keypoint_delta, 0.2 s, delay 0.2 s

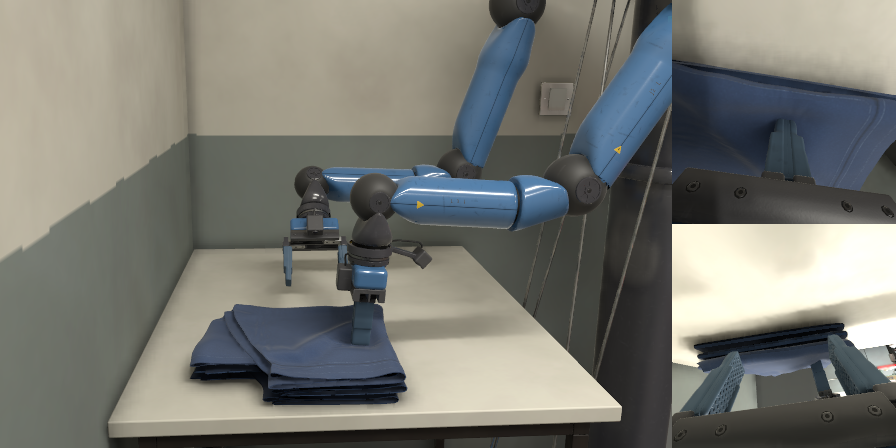R -36 389 1241, 6 69 -72, 100 0 8, 94. L 41 412 1004, -8 100 -1, 7 0 -100, 0. Base. Camera 466, 0 22 97, 100 -1 0

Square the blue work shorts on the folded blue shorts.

R500500500 L506501498 B500500500
